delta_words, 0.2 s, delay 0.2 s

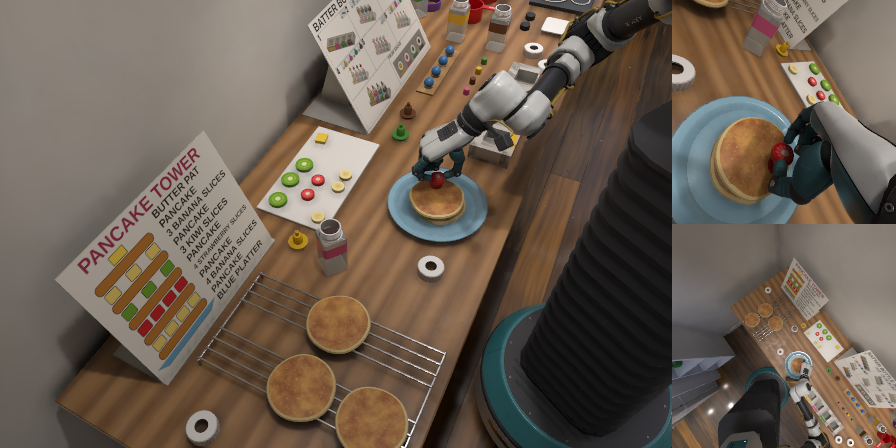R 178 832 793, 0 100 0, -99 -1 -11, 13, tips 17 26 107, 17 65 108, 6 43 72, -10 40 65, -21 39 58. Base. Camera 1760, -3 77 63, 100 4 0

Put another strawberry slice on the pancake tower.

R right 39 down 29 near 17 cw 3 close 2t500500499i500498499m500500500r500500500l500500500 B500500500
